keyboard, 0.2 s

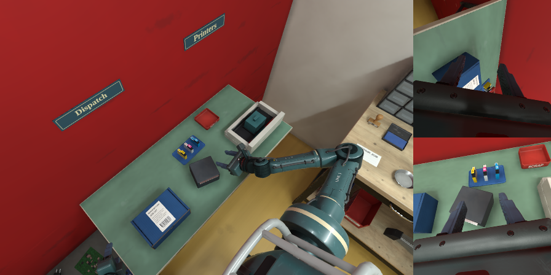R 79 950 474, -65 58 49, 59 -1 81, 60. L -340 964 89, -28 66 70, -25 -75 61, 60. Base. Camera 1141, 0 85 52, 100 0 0

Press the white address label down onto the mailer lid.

esc
